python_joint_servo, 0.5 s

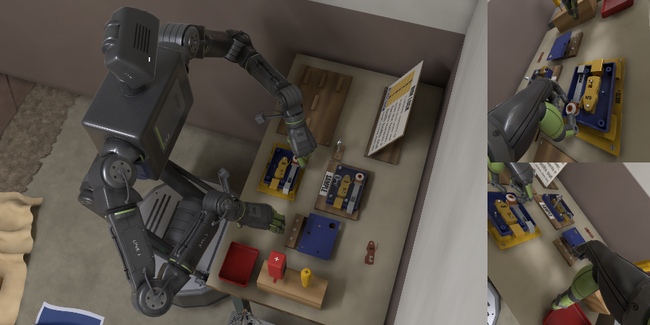R joints 50 49 -77 132 28 -73 59, 375 -105 91, 0 -1 -100, 91 41 -1, 96, tips 15 -13 123, 21 104 125, 4 106 125, -13 107 122, -28 104 102. L joints 13 41 -29 113 51 -64 -14, 407 164 27, 0 0 -100, -64 77 0, 14, tips 17 -27 107, 17 -66 108, 6 -44 64, -10 -42 58, -22 -41 52. Torso joints 443. Base. Camera 669 -725 1755, -22 42 -88, 94 33 -7
right.servo_j([0.868, 0.853, -1.347, 2.304, 0.482, -1.274, 1.028])
right.gripper.move(0.096)
right.move_thumb(0.015, -0.013, 0.123)
right.move_index(0.021, 0.104, 0.125)
right.move_middle(0.004, 0.106, 0.125)
right.move_ring(-0.013, 0.107, 0.122)
right.move_little(-0.028, 0.104, 0.102)
left.servo_j([0.221, 0.708, -0.508, 1.973, 0.886, -1.126, -0.250])
left.gripper.move(0.014)
left.move_thumb(0.017, -0.027, 0.107)
left.move_index(0.017, -0.066, 0.108)
left.move_middle(0.006, -0.044, 0.064)
left.move_ring(-0.010, -0.042, 0.058)
left.move_little(-0.022, -0.041, 0.052)
torso.move(0.443)
base.move(0.000, 0.000, 0.000)

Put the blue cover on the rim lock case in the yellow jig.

right.servo_j([0.902, 0.781, -1.310, 2.204, 0.517, -1.305, 1.052])
right.move_index(0.021, 0.106, 0.124)
right.move_little(-0.028, 0.103, 0.102)
left.servo_j([0.232, 0.711, -0.465, 2.036, 0.870, -1.201, -0.182])
left.gripper.move(0.017)
left.move_thumb(0.017, -0.025, 0.107)
left.move_index(0.017, -0.068, 0.108)
left.move_middle(0.006, -0.043, 0.073)
left.move_ring(-0.010, -0.041, 0.063)
left.move_little(-0.021, -0.039, 0.057)
